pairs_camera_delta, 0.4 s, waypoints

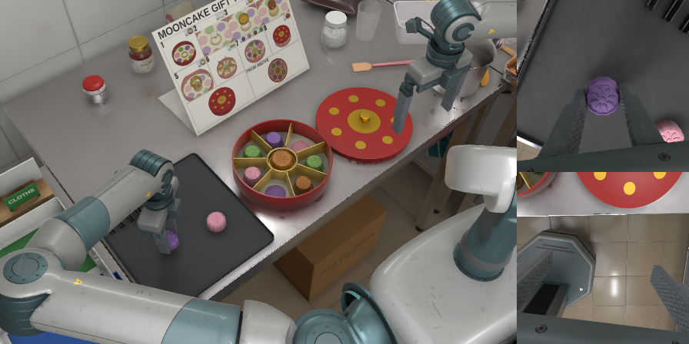R 364 -126 1232, 1 60 80, 87 -39 29, 128. L -207 154 1277, 0 60 80, 22 -78 58, 41. Camera 1159, 0 -60 -80

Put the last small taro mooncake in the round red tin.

R: position x=+0 y=+0 z=+0 rotation rx=+0.0 ry=+0.0 rz=+0.1 | L: position x=+52 y=-65 z=-33 rotation rx=-0.4 ry=-0.1 rz=-0.1 grip=-4
